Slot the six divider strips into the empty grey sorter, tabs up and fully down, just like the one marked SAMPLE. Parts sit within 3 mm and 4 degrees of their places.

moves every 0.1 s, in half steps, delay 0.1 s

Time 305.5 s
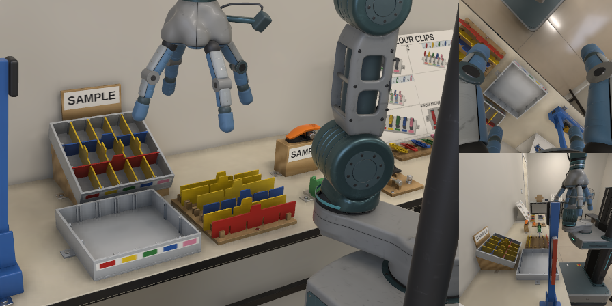C523 R489580484500600500415500448161t500407658i593500658m500593658r407500658e555540498

hold
Ri503500499r497500499
Ri511500495r489500495
Ri518500490r482500490
Ri523500486r477500486
Ri515500490r485500490
Ri513500490r487500490
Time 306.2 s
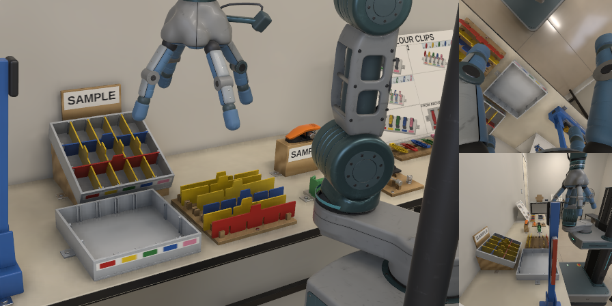C523 R489580484500600500415500447161t500407658i613500647m500593658r387500647e555540498

Ri509500492r491500492
hold
Rt500501500m500499500
R503506503500502500500t500512500m500488500
R504514511500508500500
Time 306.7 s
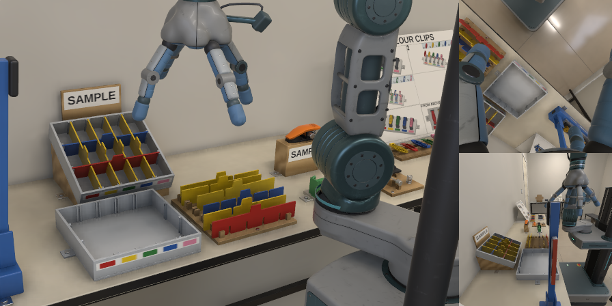C523 R489580484500600500415500448161t500408658i624500638m500592658r376500638e555540498

R509522519500514500500t500511499m500489499
R512528527500520500500t500510499m500490499
R513534534500524500500t500511500m500489500
R515536540500528500500t500513500m500488500
R517536541500530500500t500513500m500488500
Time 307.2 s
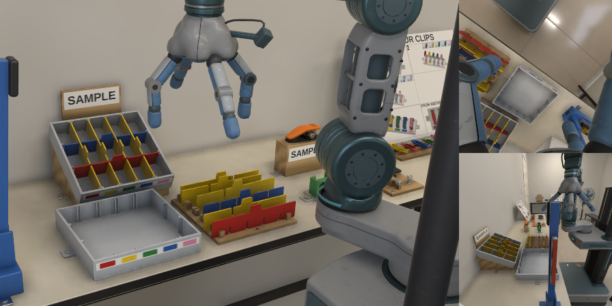C523 R491587490500600500407500462128t500428657i624500638m500574658r376500638e560540500

R517534541500530500500t500512500m500488500
R517536541500530500500t500512500m500488500
R517536541500530500500t500512500m500488500
R518536541500530500500t500512500m500488500
R517536541500530500500t500512500m500488500
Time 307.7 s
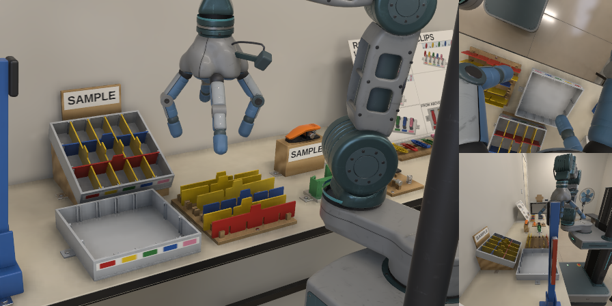C523 R496597501500600500401500490091t500447657i624500638m500557658r376500638e567540503

R516536542500530500500t500512500m500488500
R517536541500530500500t500512500m500488500
R517536541500530500500t500512500m500488500
R517536541500530500500t500512500m500487500
R517536541500530500500t500512500m500487500
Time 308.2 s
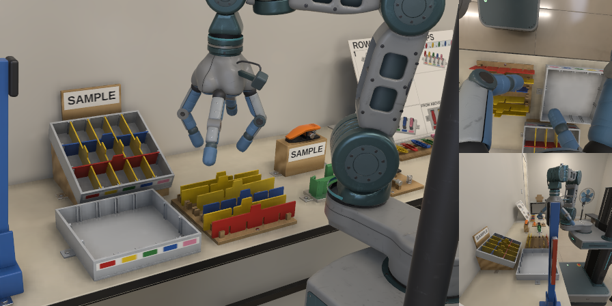C523 R500607512500600500402500518055t500466658i624500638m500539658r376500638e571540503

R517536541502530501500t500512500m500487500
R517536541502530501500t500512500m500487500
R517536541502528501500t500511500m500487500
R517536541500530500500t500506500m500488500
R517536541500530500500t500504500m500494500
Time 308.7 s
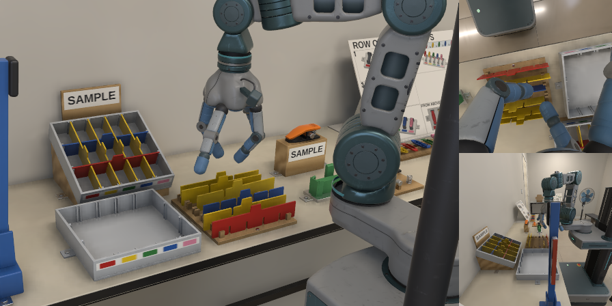C523 R505617523500600500410500544018t500484658i624500638m500520658r376500638e573540504

R517536541500530500500t500502499m500497499
R517536541502530501500t500501500m500498500
R517536541502530501500m500498500
R516536542500530500500
R517536541500528500500
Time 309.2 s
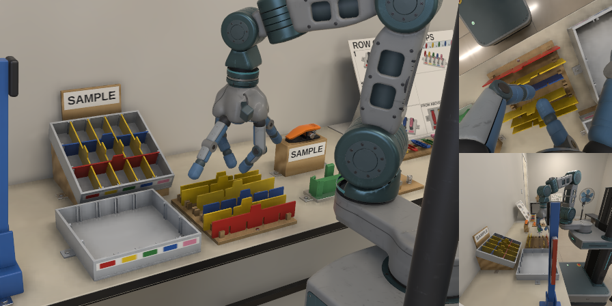C523 R509627534500600500426500567010t500486658i624500638m500515658r376500638e572540506

R517536541502530501500
R516534538502528501500
R514532533500524500500
R511526525500518500500
R508522517502512501500
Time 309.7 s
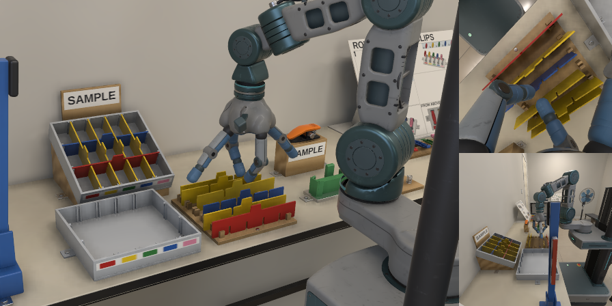C523 R513636544501600499445501583009t500486658i624500638m500514658r376500638e568540509

R505514509502506501500
hold
R500502500
hold
hold
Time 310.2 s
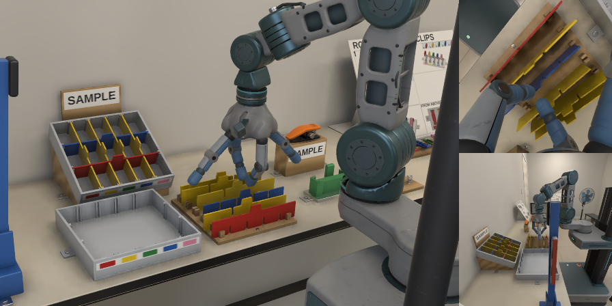C523 R514638545500600500448500585009t500486658i624500638m500514658r376500638e567540510

R500512500
R500532500
R499540502
R500532500
R500518500
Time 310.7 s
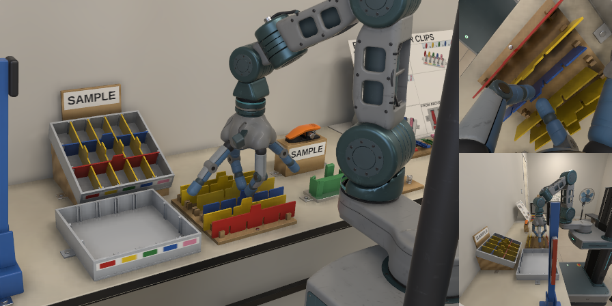C523 R513645546500600500448500585009t500486658i624500638m500514658r376500638e564540512

hold
hold
Rt500502500m500498500
Rt500506500m500494500
hold
Rt500506500m500494500
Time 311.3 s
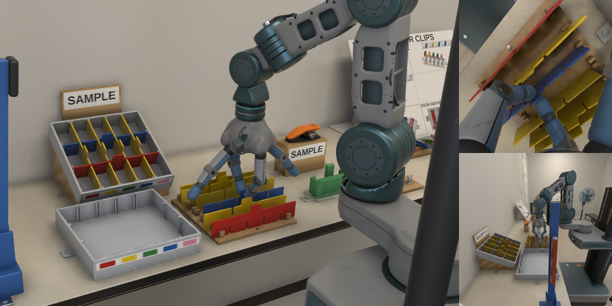C523 R513646545500600500448500585005t500488658i624500638m500512658r376500638e563540513

Rt500503498i500500501m500495497r500500501
Rt500507495i498500502m500489493r502500502
Rt500511492i494500505m500482488r506500505
R500490500i493500506r507500506
R500472500t500511494i493500505m500483489r507500505
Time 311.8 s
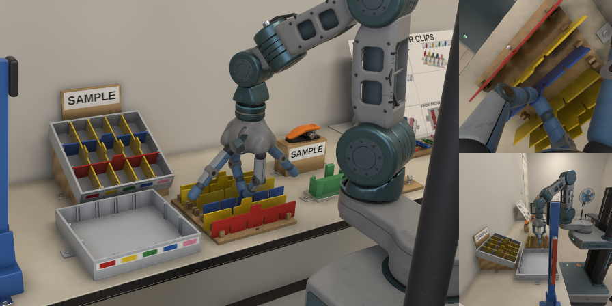C523 R513646545500600500448500585000t500492657i622500640m500509657r378500640e563540513

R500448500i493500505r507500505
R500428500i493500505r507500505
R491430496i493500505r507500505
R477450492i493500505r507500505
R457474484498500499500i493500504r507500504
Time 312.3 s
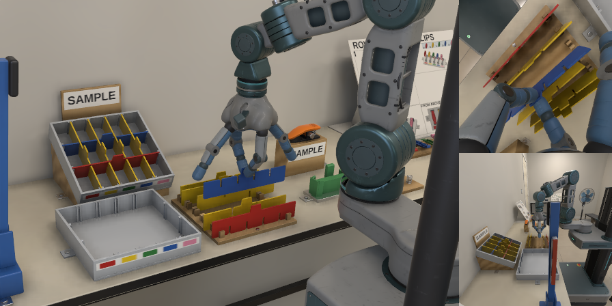C523 R513632545500600500448499585000t500492657i612500648m500508657r388500648e569540509

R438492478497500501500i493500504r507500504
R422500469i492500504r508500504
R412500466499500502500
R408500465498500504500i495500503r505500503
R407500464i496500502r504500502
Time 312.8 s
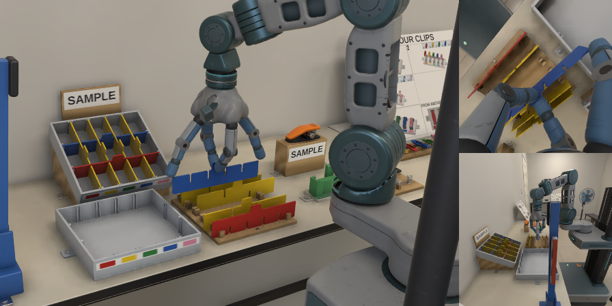C523 R496629539500600499448501585000t500492657i601500653m500508657r399500653e557540509

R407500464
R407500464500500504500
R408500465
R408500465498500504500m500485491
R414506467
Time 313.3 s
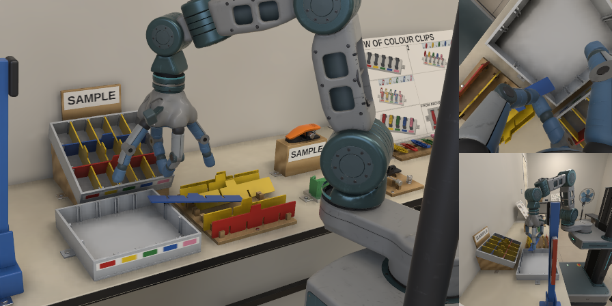C523 R471629529498600498448500585000t500494656i597500655m500506656r402500655e538543508

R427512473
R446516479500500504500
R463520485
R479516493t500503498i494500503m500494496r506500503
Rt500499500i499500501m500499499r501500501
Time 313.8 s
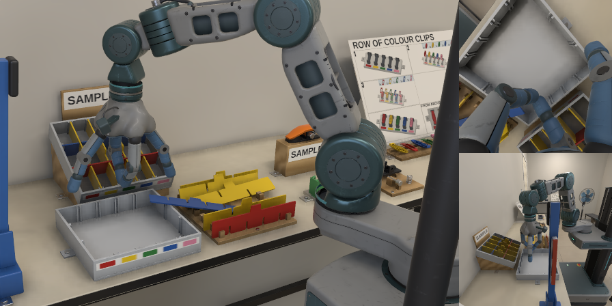C523 R454632522496600498448500585000t500493656i597500655m500507656r403500655e524548507

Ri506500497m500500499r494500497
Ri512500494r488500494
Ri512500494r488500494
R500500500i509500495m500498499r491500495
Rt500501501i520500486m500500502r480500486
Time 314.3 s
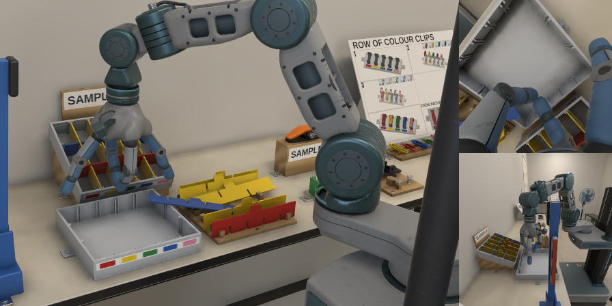C523 R452633522495600498448500585000t500492657i604500652m500508656r396500652e523549507

hold
Rt500500501m500501501
R506492505499492502500t500484500m500515500
R517480512500484504500t500483500m500516500
R532480526499470506500t500487500m500513500
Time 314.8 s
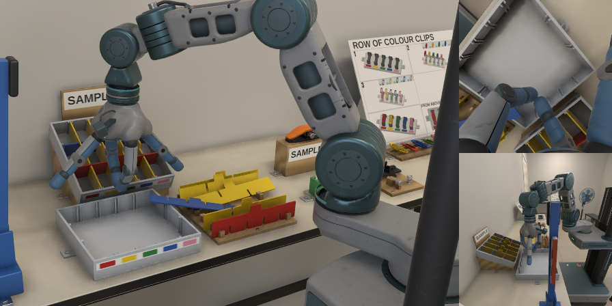C523 R453633522495600497446500584004t500489658i623500639m500512658r377500639e524549507

R546490534499458511500
R557498544499446513500
R565500550496438514500
R568502553493436515500
R569508556491436516500
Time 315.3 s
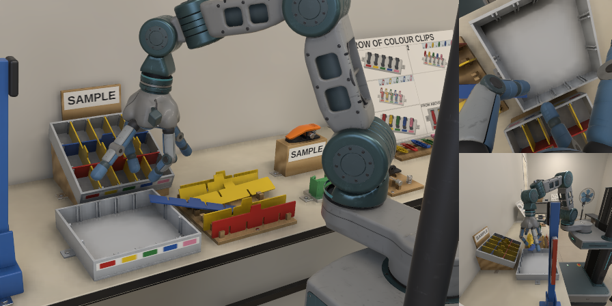C523 R465630532487599493417493556030t500476658i624500638m500524658r376500638e538544513

R569520556490436513500
R569536556488434512500
R560540552489440510500
R552536544490450508500
R540530532491462505500
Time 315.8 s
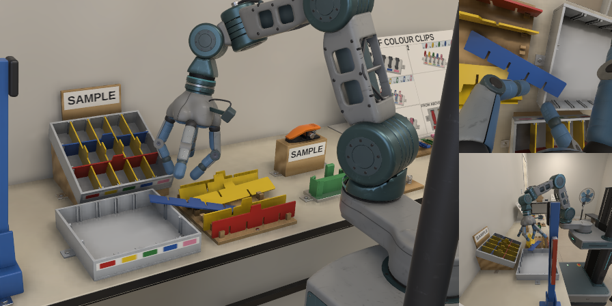C523 R483637546484596475401484502030t500476658i624500638m500524658r376500638e548546529

R529526522494472504500
R516516514497484503500
hold
hold
R498504499
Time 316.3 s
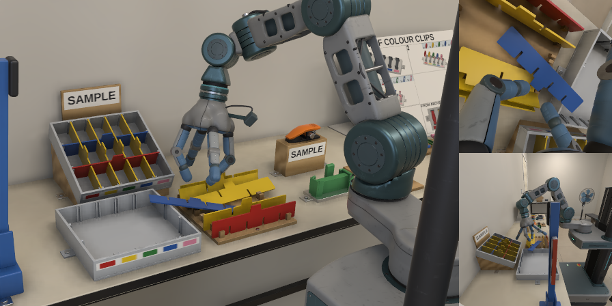C523 R489642551487594467404480480030t500476658i624500638m500524658r376500638e548550537

R496518494499502497500
R495532487
R493534486
R496530489
R497522492
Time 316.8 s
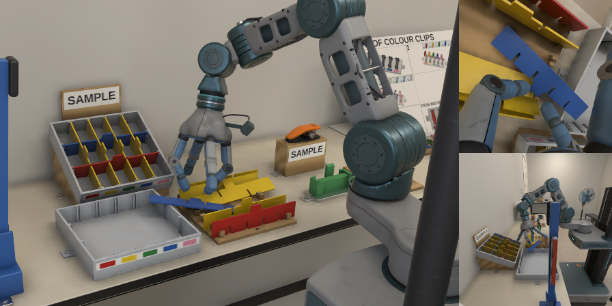C523 R488647549488594467404481481030t500476658i624500638m500524658r376500638e546551537

R499516493
R500508496
hold
hold
Rt500506500m500494500
hold
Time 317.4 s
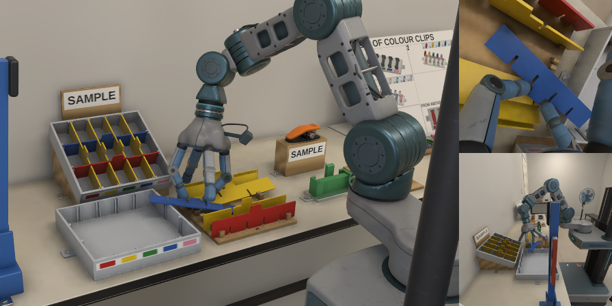C523 R488651547488594467404481481030t500476658i624500638m500524658r376500638e545552537

Rt500506500m500494500
Rt500506500m500494500
Rt500502499m500497499
Rt500504497i499500501m500493496r501500501
Rt500504497i496500503m500491495r504500503
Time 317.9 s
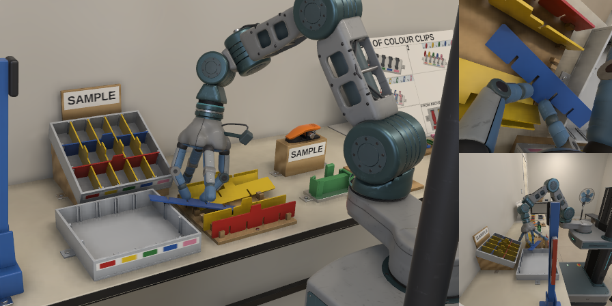C523 R488651547488594467404481481017t500483658i624500638m500519659r376500638e545552537

Rt500505498i494500505m500491496r506500505
Rt500502500i493500506m500497499r507500506
Ri493500505r507500505
R500498500i493500505r507500505
R500492500i495500504
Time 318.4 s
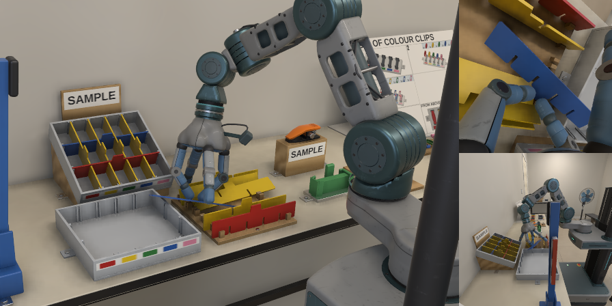C523 R488651547488594467404481481007t500487656i617500644m500512655r383500644e545552537

R500486500i495500504r505500504
R500480500r504500503
R500476500t500502499i499500500m500498499r504500503
R500474500i500500499m500497499
R503474499503498499500t500502502i514500489m500500503r485500488
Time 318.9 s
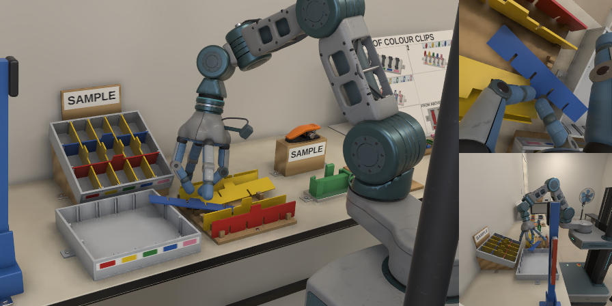C523 R488647547488594467404481481006t500487656i610500649m500512655r390500650e546550536

R508478497509496500500i514500489m500501503
R511484494517494501500t500502502m500500503
R518488495522492504500t500505500m500496501
R519490493525490503500t500505500m500495500
R512494497t500502499m500498499e525488479
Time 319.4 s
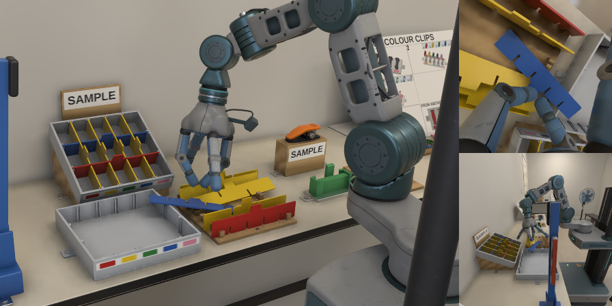C523 R490642547488597477405482475001t500491658i623500639m500511658r376500638e551546529

Rt500505497i499500501m500493496r502500502
Rt500505498i497500503m500493497r506500506
Ri495500504
Ri495500504
Ri496500503
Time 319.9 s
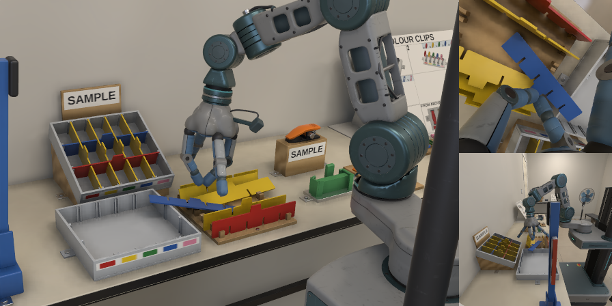C523 R492641547488598483405484472000t500493658i621500641m500509658r380500642e554544527

R498494499500506500500t500502498m500495497
R497480497499518497500t500495499i502500499m500503498r498500498
R496474494500536496500t500485500i505500496m500513499r495500496
R493480490499554493500t500483500i506500495m500516500r495500495
R488490488498568490500r496500496
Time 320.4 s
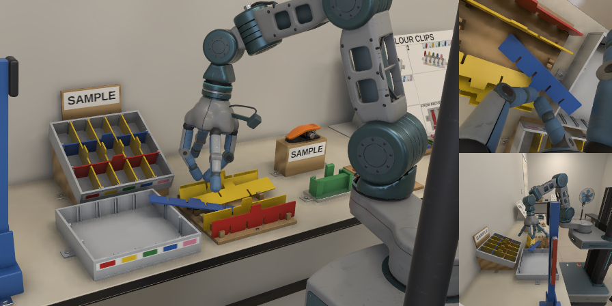C523 R491638546488598485402485485004t500488657i620500642m500511657r380500642e556543525

R488498488496580489500
R486500487493586490500
R487500485491586491500r499500499
R489500486491586491500
R488500488490588493500
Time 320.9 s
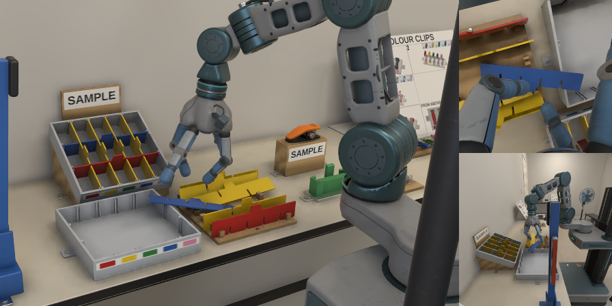C523 R488637543487599489416495554030t500475657i624500638m500525658r376500639e554542519

R488500488490582498500
R490502489490570498500
R493506490492556498500
R494514493496540500500
R497516497497524501500
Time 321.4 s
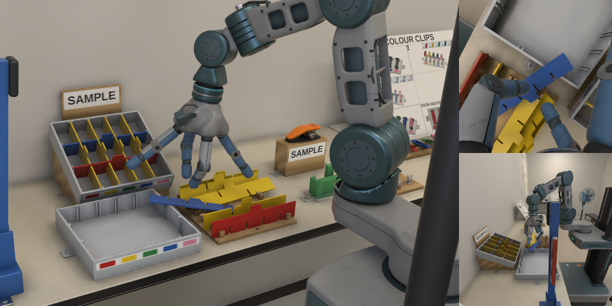C523 R485638540484598491470504595030t500475657i624500638m500525658r376500638e552541515

hold
hold
hold
R496516500496498500500
R493532501494498499500
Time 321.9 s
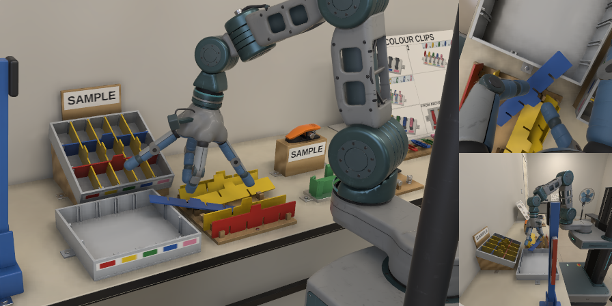C523 R485640539482598491480505598030t500475657i624500638m500525658r376500638e552541515

R493536501
R496528498
R498520495
R497514497
R498508499
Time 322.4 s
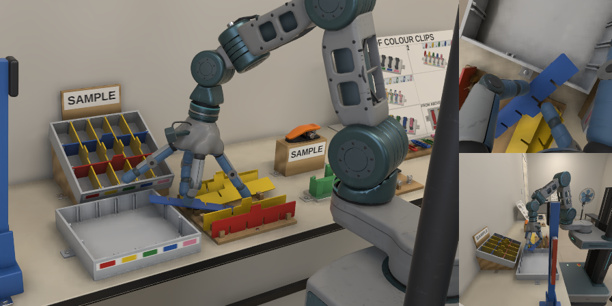C523 R483647539483598488480508598030t500475657i624500638m500525658r376500638e547543518

hold
hold
hold
Rt500505500m500494500
hold
Rt500505500
